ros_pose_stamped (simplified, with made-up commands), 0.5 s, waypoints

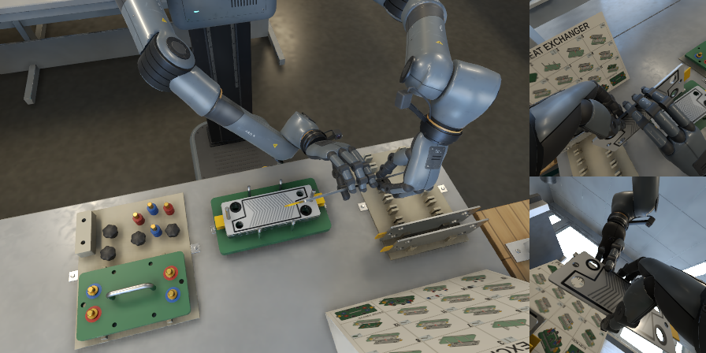R 664 168 197, 94 13 -31, 29 10 95, 83, tips 17 -1 124, 28 100 125, 6 97 124, -17 99 121. L 673 214 236, -38 -25 -89, -92 15 36, 0, tips 17 -39 123, 24 -55 124, 6 -51 124, -14 -43 56. Base. Camera 942 -108 803, -50 14 -86, 24 97 2
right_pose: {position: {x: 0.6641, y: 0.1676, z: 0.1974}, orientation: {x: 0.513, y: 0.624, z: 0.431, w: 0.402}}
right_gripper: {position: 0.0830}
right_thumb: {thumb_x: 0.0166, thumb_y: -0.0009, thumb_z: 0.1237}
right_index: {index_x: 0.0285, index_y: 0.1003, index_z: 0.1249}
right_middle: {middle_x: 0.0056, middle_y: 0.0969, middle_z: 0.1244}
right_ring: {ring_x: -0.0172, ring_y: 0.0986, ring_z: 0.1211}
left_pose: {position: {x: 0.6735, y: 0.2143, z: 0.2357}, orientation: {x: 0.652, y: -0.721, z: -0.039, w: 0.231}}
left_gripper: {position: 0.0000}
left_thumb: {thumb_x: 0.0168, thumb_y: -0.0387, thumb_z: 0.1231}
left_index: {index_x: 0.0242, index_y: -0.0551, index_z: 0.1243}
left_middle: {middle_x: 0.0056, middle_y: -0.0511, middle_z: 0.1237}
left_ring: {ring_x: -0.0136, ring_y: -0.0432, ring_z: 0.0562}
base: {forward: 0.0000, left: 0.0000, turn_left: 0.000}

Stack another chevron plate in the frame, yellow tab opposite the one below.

right_pose: {position: {x: 0.6642, y: 0.1667, z: 0.1971}, orientation: {x: 0.514, y: 0.624, z: 0.431, w: 0.402}}
right_gripper: {position: 0.0680}
right_thumb: {thumb_x: 0.0173, thumb_y: 0.0129, thumb_z: 0.1249}
right_index: {index_x: 0.0275, index_y: 0.0907, index_z: 0.1268}
right_middle: {middle_x: 0.0056, middle_y: 0.0917, middle_z: 0.1244}
right_ring: {ring_x: -0.0173, ring_y: 0.0953, ring_z: 0.1218}
left_pose: {position: {x: 0.6739, y: 0.2151, z: 0.2357}, orientation: {x: 0.656, y: -0.719, z: -0.038, w: 0.228}}
left_gripper: {position: 0.0055}
left_thumb: {thumb_x: 0.0171, thumb_y: -0.0343, thumb_z: 0.1235}
left_index: {index_x: 0.0243, index_y: -0.0583, index_z: 0.1248}
left_middle: {middle_x: 0.0056, middle_y: -0.0549, middle_z: 0.1242}
left_ring: {ring_x: -0.0134, ring_y: -0.0428, ring_z: 0.0566}
base: {forward: 0.0001, left: 0.0001, turn_left: 0.001}
